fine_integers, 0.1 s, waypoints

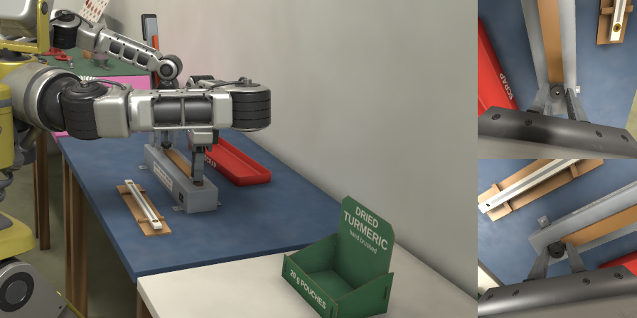R 387 -217 86, 0 0 -100, 66 75 0, 34. L 492 -21 86, 0 0 -100, -68 73 0, 34. Base. Camera -693 -1089 640, 77 54 -35, 59 -80 8
38703,-21741,8649,-11048,-29401,47,3360,49243,-2080,8631,11472,-29243,32,3370,0,0,0

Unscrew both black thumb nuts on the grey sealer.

38640,-21778,8629,-15122,-27532,36,3360,49324,-2109,8537,7265,-30556,11,3369,-33,-2,-3
